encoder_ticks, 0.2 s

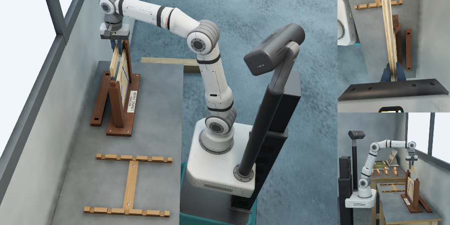R joints 13 12 78 0 90 68, 540 -106 374, 0 0 -100, 99 16 0, 13. Torso joints 368. Base. Camera 109 902 1242, 13 -63 -76, -98 -21 1
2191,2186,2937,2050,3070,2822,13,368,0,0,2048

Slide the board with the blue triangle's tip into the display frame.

2218,2211,2925,2047,3055,2795,1,368,0,0,2048
